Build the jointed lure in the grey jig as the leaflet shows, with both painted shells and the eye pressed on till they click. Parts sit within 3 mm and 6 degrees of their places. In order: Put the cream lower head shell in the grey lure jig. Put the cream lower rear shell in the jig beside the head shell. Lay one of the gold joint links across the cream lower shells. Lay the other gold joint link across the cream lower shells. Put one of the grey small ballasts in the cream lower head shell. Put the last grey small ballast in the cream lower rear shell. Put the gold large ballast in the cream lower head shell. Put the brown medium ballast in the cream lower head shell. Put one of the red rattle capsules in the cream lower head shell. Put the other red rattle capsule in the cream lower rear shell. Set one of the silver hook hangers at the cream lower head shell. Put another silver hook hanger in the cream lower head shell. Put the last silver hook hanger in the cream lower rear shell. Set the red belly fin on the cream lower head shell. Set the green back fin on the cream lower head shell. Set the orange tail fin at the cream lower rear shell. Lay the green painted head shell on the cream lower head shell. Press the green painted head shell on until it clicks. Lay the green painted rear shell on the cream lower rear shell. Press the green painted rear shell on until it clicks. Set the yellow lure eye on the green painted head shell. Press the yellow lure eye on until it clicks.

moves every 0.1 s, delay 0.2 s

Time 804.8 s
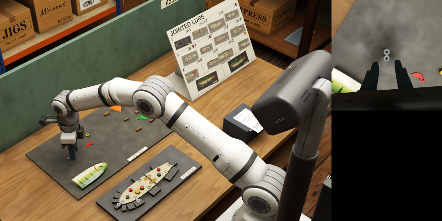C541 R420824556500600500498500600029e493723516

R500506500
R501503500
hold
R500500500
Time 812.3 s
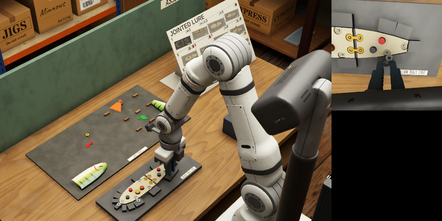C541 R504817533500600500558500581011e539678502

R461486521497500497500
R447491528496500495500
R441496531496500495500
R440504532496500495500
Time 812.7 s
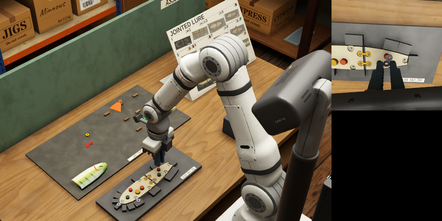C541 R489812541504600497558500581011e533681504

R443513531497500495500
R454524524497500496500
R467530516
R483527509
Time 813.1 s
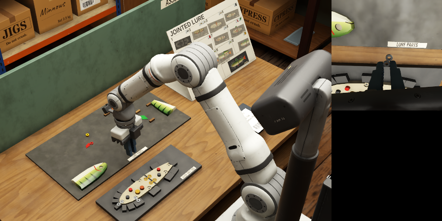C541 R466817553512599492558500581011e515696515

R494520504500500500500
R499512501
R500508500
R500504500
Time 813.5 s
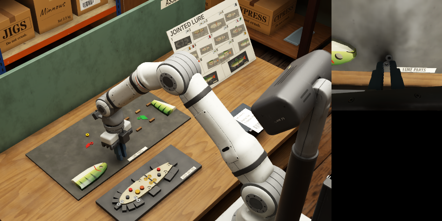C541 R462826555513599491558500581011e509704519

R501502500
hold
hold
hold
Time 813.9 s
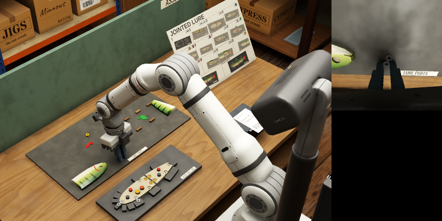C541 R462827555512599491558500581011e509705519

R500500500500500500506
hold
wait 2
R500497500
R500492499
